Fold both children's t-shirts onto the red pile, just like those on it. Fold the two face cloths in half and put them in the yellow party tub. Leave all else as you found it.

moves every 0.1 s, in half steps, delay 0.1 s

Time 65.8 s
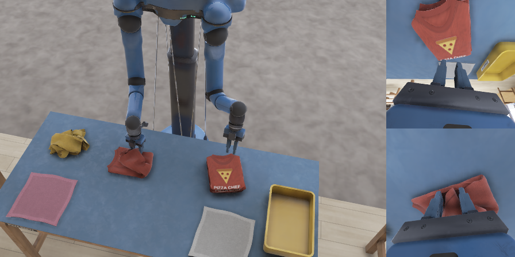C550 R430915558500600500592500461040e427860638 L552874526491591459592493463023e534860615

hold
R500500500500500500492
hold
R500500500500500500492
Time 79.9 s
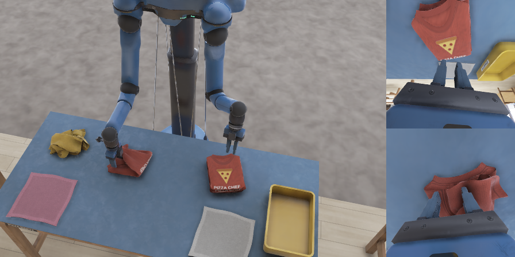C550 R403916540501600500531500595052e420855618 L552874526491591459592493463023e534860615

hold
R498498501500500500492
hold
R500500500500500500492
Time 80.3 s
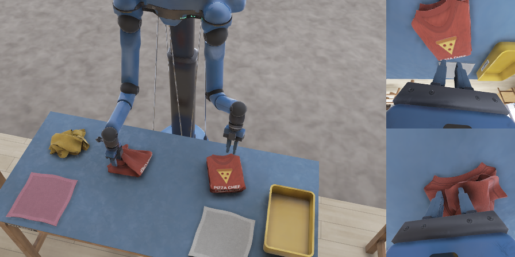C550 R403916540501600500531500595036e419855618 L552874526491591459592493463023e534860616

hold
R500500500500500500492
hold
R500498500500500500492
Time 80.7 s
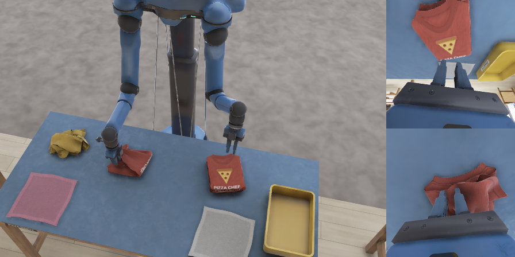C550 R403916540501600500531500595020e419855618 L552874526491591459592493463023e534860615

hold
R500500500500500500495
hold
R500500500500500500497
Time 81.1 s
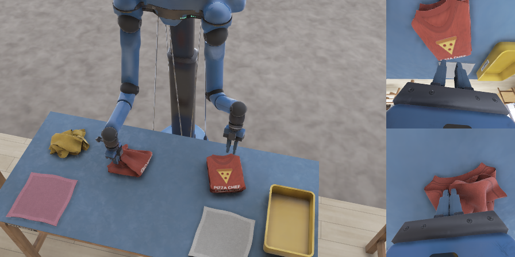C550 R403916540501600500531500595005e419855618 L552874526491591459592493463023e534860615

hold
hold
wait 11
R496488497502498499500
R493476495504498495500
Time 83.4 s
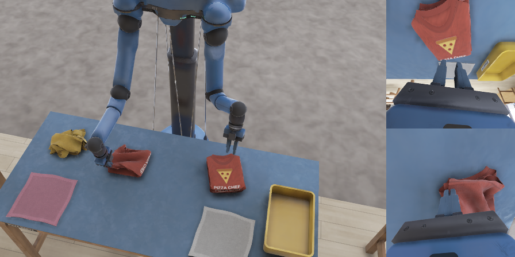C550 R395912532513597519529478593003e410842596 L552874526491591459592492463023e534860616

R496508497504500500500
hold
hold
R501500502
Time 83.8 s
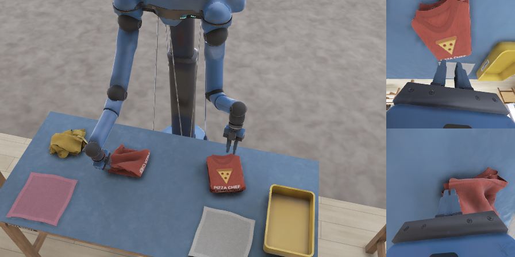C550 R394914531514596523529474592003e409837591 L552874526491591459592493463023e534860616

hold
hold
hold
R500500500500500500528
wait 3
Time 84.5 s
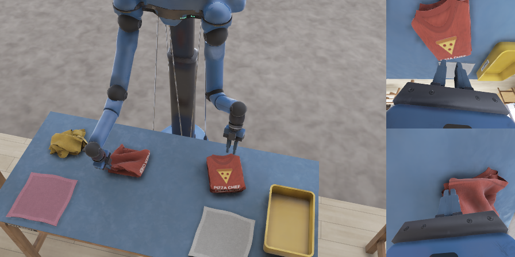C550 R395914531514596523529474592003e409838591 L552874526491591459592493463023e534860615

hold
hold
hold
hold
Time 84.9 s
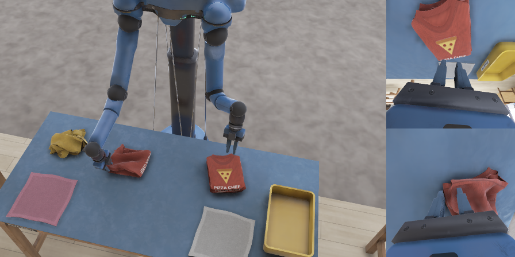C550 R394914531514596523529474592031e409838591 L552874526491591459592493463023e534860615

hold
R496496489496500500500
R493494474491500500500
R486486462483500502500
R481476453473502505500
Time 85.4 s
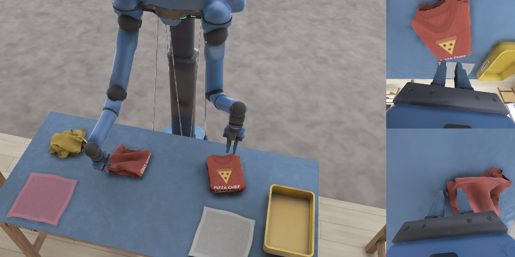C550 R393913527513597519529478593031e408837590 L552874526491591459592493463023e534860615

R479468470473504505500
R479462495479506503500
R474454510482506501500
R467450518484508500500
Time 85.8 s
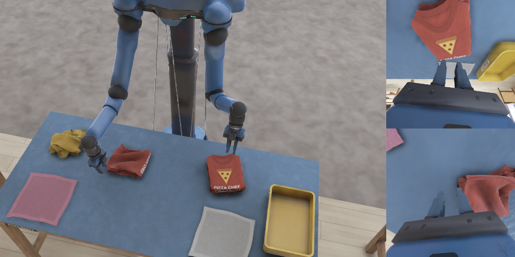C550 R389906522511599500533496594031e408842596 L552874526491591459592493462023e534860615

R463448520484508500500
R463450520484506500500
R465454524486506499500
R469458526486508499500
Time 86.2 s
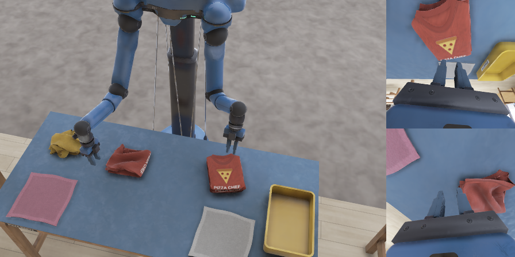C550 R381894526511599487538508592031e407847605 L552874526491591459592493462023e534860615

R473462531483508498500
R475466537484506500500
R477468542484506500500
R480470547484508500500
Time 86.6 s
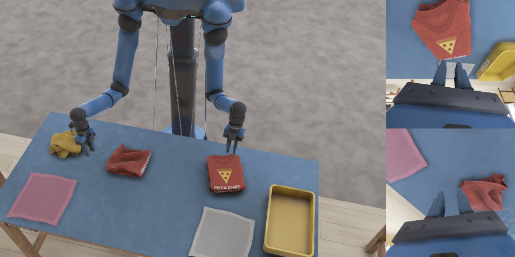C550 R374886534510596474543520588031e407851614 L552874526491591459592493463023e534860615

R482474551486506499500
R487476551486506499500
R489482542488506500500
R491490530493504499500
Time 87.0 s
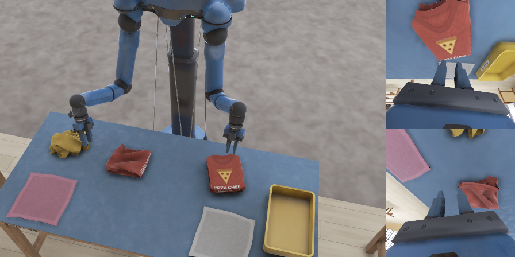C550 R371880545509592462547529583031e409856625 L552874526491591459592493462023e534860615

R497496515
R498498505498500501500
R500500500
hold
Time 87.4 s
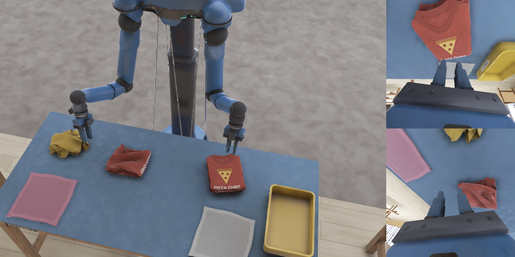C550 R370879548509591459548532582031e410857629 L552874526491591459592493463023e534860616

R500500500500500500514 L500500500500500500522
R505500504502502499500 L492502498501506497500
R510500506502506499500 L481504494502516495500
R516502509501512497500 L468504492502524492500
R520502512501514497500 L461506492503530489500
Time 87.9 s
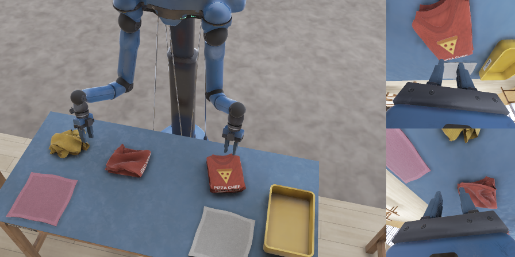C550 R371879548508591460550531581045e411857630 L550874526490591460590491457040e534860615

R523502513501514497500 L458508491502532487500
R525502512501516497500 L458508491502532487500
R525504512503516496500 L458508491502534487500
R525504512503514496500 L457508492502534487500
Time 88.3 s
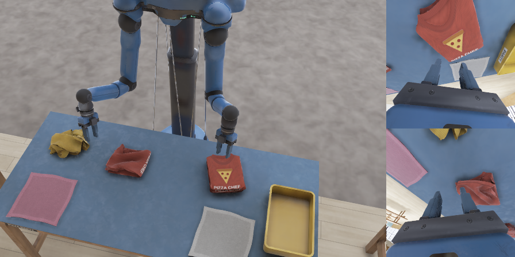C550 R376880551505591460560529575045e415859634 L541876523490593465576484437045e533860613

R526506511503514496500 L456508490502532487500
R525506509501516497500 L456508490502532487500
R525504509501514497500 L455510493502532487500
R525504509503514496500 L456510494502532487500
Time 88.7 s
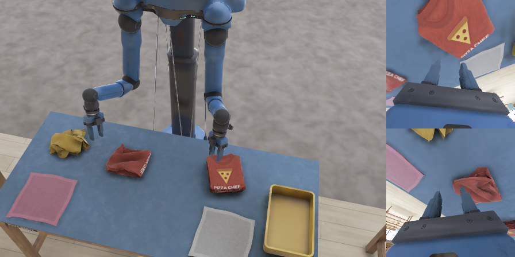C550 R382881553503592461569527567045e419860638 L531878521491595469556479420045e532860610

R527504508503516496500 L453510494503532489500
R529506507501516497500 L453510494503534489500
R529506507501514497500 L453510494503534489500
R529506507500514496500 L453510494503532489500
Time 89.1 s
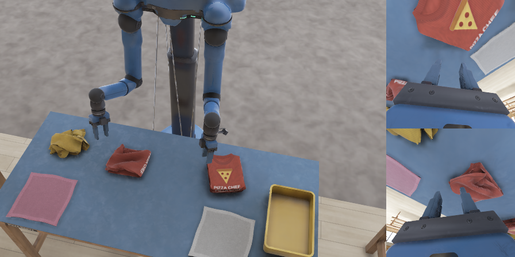C550 R388882555500592462577524559045e422860642 L521881520493596473531477408045e530859607

R529506507500514496500 L453510494502534492500
R529508507501514497500 L451510495503534494500
R531508506501514497500 L450510496503534494500
R533508507501514497500 L449510494503534494500
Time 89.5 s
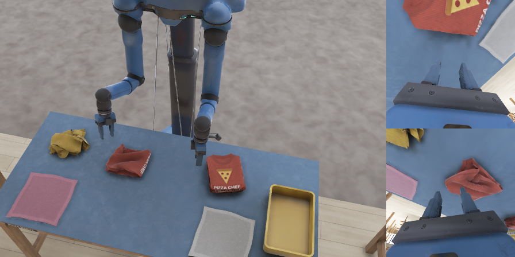C550 R394884557498592462584522550045e425861646 L510883518493597478505478403045e527858603

R535508506499512498500 L449512494503534494500
R535510506498512496500 L447512495503534494500
R535510506500514496500 L447512495503534494500
R534510504501514497500 L448512497503534494500
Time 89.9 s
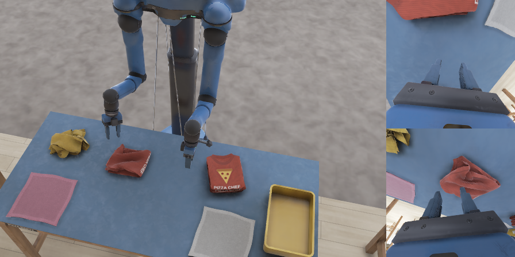C550 R402886558496592462589520541045e427861651 L499886517493598482477481404045e524857599

R533510502501514497500 L448512497503534494500
R533512502501514497500 L448512497503534494500
R535512501500514496500 L449512498503534494500
R535512501498514496500 L448512501503534494500
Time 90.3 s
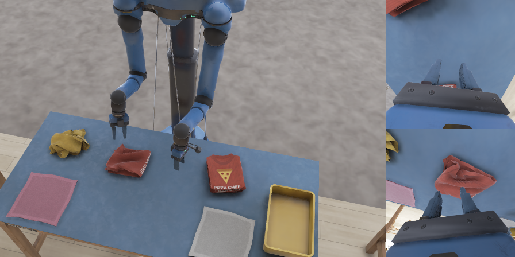C550 R409888559494593463593518531045e427861654 L487889516495599487452486413045e519855594

R534510500499512498500 L449512503503534494500
R533510498501512497500 L452512504503534494500
R533510493500514496500 L453512505503534494500
R530510493499514494500 L453512505503534496500
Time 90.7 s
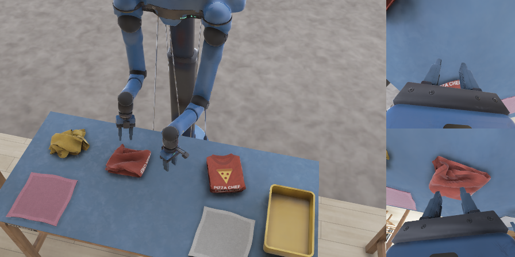C550 R417891559492593464596516521045e426860656 L476892516497600491430491429045e513852591

R531510494499514494500 L454512507504534498500
R531508494499514494500 L455510509504534498500
R531508494499514494500 L456510508504536498500
R531510494499514494500 L458510507502536499500
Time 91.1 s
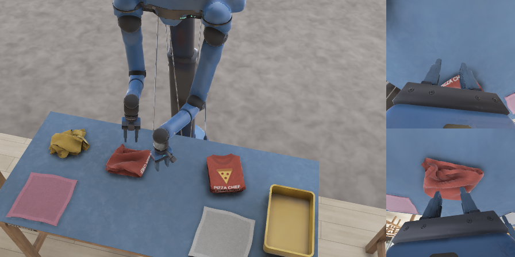C550 R424893557492593464599512510045e426861655 L465895518498600494414495450045e508850588

R530510493497514495500 L456510508502534499500
R530510493497514495500 L456510508504534498500
R531512494499514494500 L455510509504534498500
R529514495499514494500 L453514510504534498500
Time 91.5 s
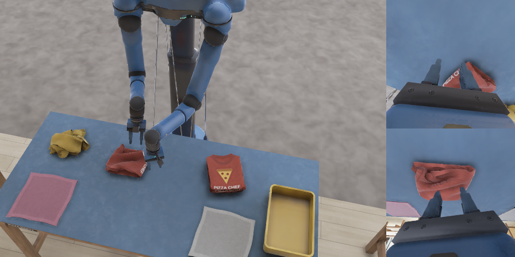C550 R431895556492593463600508498045e425861654 L456897519498600497403498475045e503847586

R528514494499514494500 L451516511504536498500
R530516493499514494500 L451518511502536499500
R528522494499514494500 L454522512502532499500
R525528495499514494500 L454526512500530500500
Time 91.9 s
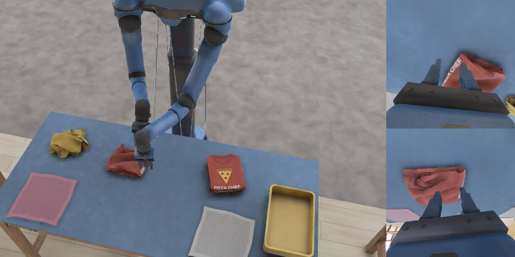C550 R437899554492593464599504487045e425861652 L445901521500600500400500502045e496843583

R520526496500510496500 L461524508500524500500
R514520497498508496500 L472520506500518500500
R509512500 L484510504
hold
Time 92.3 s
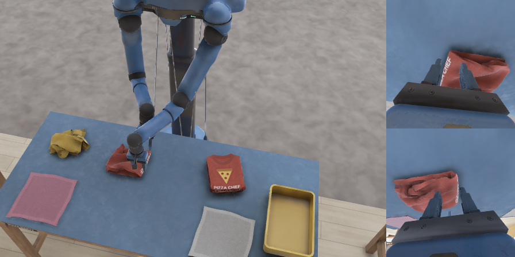C550 R442905553492593464598500478045e426861651 L436906523500600500402500521045e490838581

hold
hold
hold
hold
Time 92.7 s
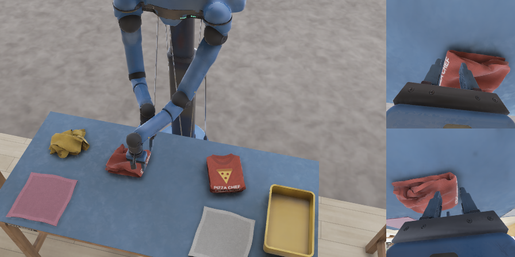C550 R443905553492593463598500478045e426861651 L436907524500600500402500522045e490838581

R500514500 L497514499
R500530500 L497528499500502500500
R498534501 L498532501
R498532501 L498532501
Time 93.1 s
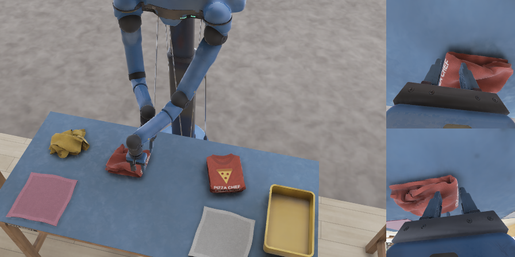C550 R442909553492593464598500478045e425861651 L435911523500600500403500523045e489837581

R501532502 L498534501
R501532502 L498530501
R501520502 L499516503
L501504502
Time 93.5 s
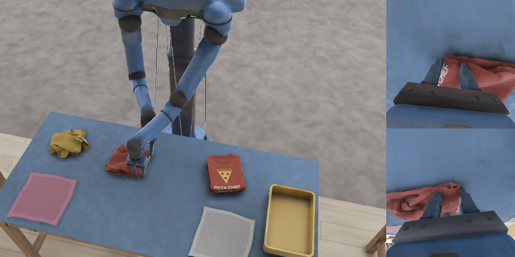C550 R442916554492593464598500478045e425861652 L435917524500600500403500523045e487835579

hold
L500500500
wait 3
R499500498 L500502500
R499502498 L500504500
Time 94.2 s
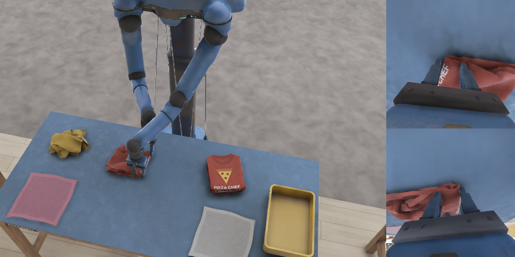C550 R442917554492593463598500478045e425861652 L435918524500600500403500523045e487835579

R499504498
R499506498 L500502500
R499506498
R499504498 L500502500
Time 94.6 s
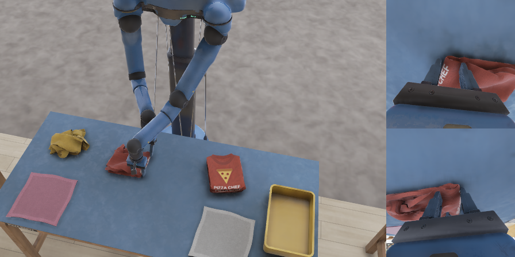C550 R442917553492593463598500478045e425861651 L435918524500600500403500523045e487835579

R499504498 L500502500
R499506498 L500502500
R501506497 L500504500
hold
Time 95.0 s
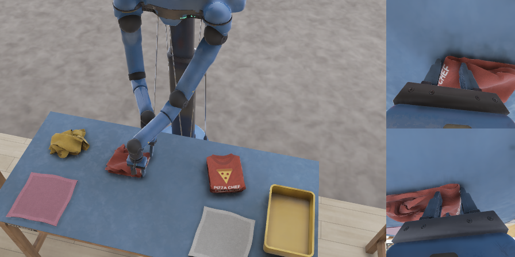C550 R442918553492593463598500478045e426861651 L435919524500600500403500523045e487835579

R500504500
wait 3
R499504498500500500460 L500502500500500500460
R499504498500500500490 L500502500500500500460
R500504500502500499490 L500502500500500500460
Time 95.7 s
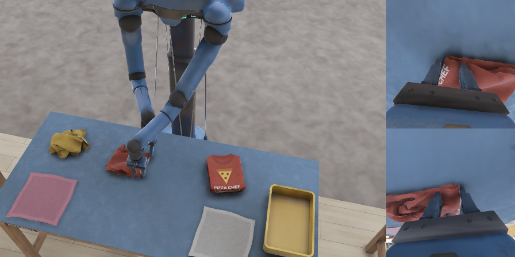C550 R442919553491593463598500478045e426861651 L435919524500600500403500523045e487834578

R500504500502500499490 L502502499500500500461
R500506500500500500490
R500506500500500500490 L503504501
R500504500500500500490 L501506502
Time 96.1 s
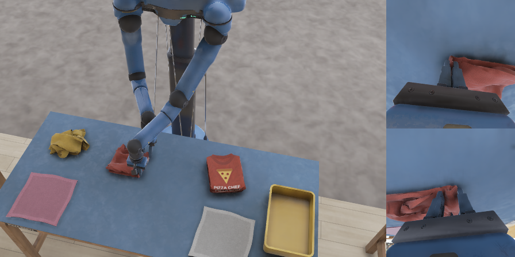C550 R442919552491593464598501478028e426861651 L435919524499600500403499523007e487835578

R500506500501500497490
R500506500501500497490
R500506500500500500490 L500506500
hold
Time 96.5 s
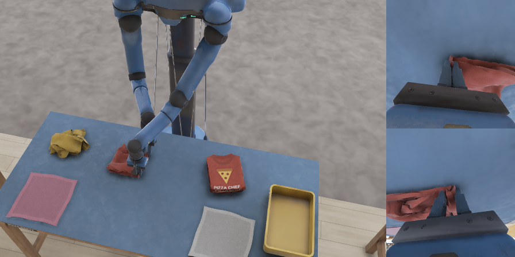C550 R442919553492593464598500478025e426861651 L435919524499600500403499523007e487835578

hold
R502508499502500499492
R502508499502500499491
R500506500501500497491
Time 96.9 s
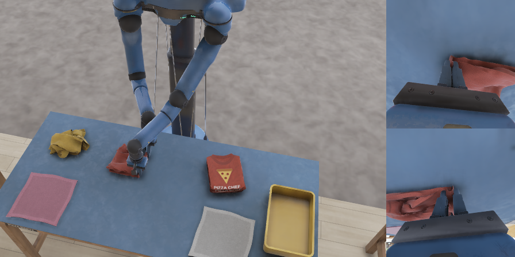C550 R442919552491593463598501478017e426861650 L435919524499600500403500523007e487834578

hold
R500508500
R499508498500500500495
R500508500500500500494 L500508500
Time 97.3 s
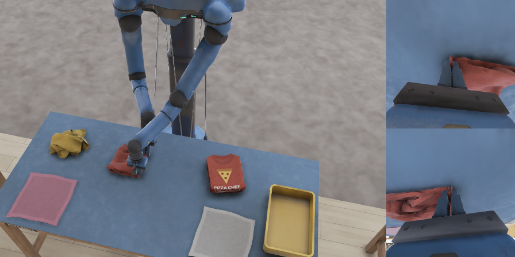C550 R442919552492593463598500478011e426861651 L435919524499600500403499523007e487834578

R500508500502500499494
L500506500
hold
R500508500500500500495
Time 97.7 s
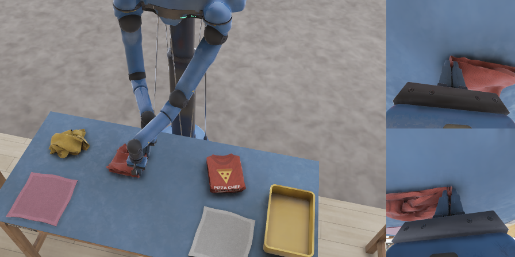C550 R442919552492593463598500478009e426861650 L435919524499600500403500523007e487834578

R500508500500500500495
R500508500502500499500
hold
hold
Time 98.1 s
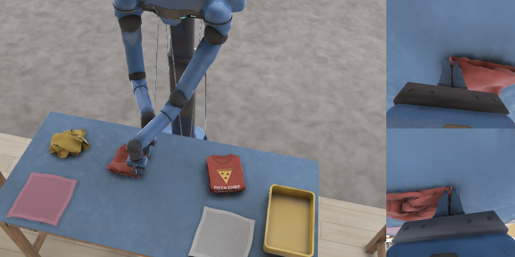C550 R442919552491593463598500478009e426861651 L435919524500600500403500523007e487834578

hold
R500506500
hold
hold
R499508498
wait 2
R500506500 L500504500
R498496501e500488500 L500494500e501490502
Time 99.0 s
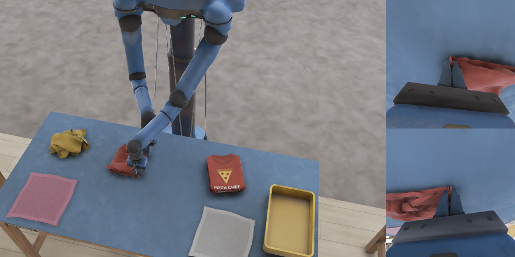C550 R442919552491593463597500478009e426861650 L435919524499600500403500523007e487834578

R498480501e500472500 L500478500e501472502
R500462500e500460500 L500460500e501462502
R500452500e500458500 L501450502e502462504
R501450502e500458500 L501450502e502462504
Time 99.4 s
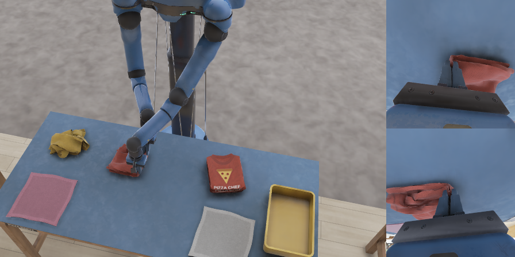C550 R442913552492593464597500478008e426856651 L435912523500600500403500523006e487830579

R503456501e500460500 L501458502e500460500
R502470499e500460500 L500472500e495454496
Re500476500 Le495470496
hold
